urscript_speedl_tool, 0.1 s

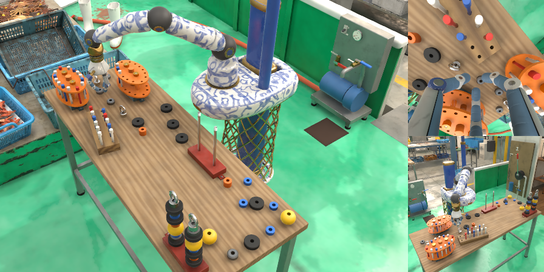R -458 1160 1624, 0 100 0, -71 0 71, 26, tips 0 -21 146, 18 10 146, -18 11 147. Base. Camera 1326, 1 67 74, 100 -1 0

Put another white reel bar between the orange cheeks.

speedl(in_tool([0.196, -0.091, 0.020, 0.00, -0.02, -0.25]), a=5)
rq_move(207)
set_thumb([0.000, 0.000, 0.000])
set_index([0.000, 0.000, 0.000])
set_middle([0.000, 0.000, 0.000])
set_base([0.000, 0.000, 0.00])
